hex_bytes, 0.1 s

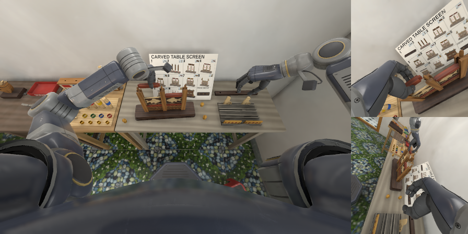R 307 406 344, -9 100 3, -93 -10 37, 30, tips 15 24 124, 24 69 125, 6 70 125, -10 40 66, -21 39 60. L -116 437 414, -1 100 1, 4 1 -100, 13, tips 15 -33 124, 24 -62 125, 6 -61 126, -10 -43 56, -22 -41 51. Base. Head 0 62. Camera 713, 0 88 47, 100 0 0

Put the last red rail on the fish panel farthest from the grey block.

800800800800800800AF08008008008008008008008008008008008008008008008077FD867800800800FFF800800800800800800800800800800800800800800800800800800800800
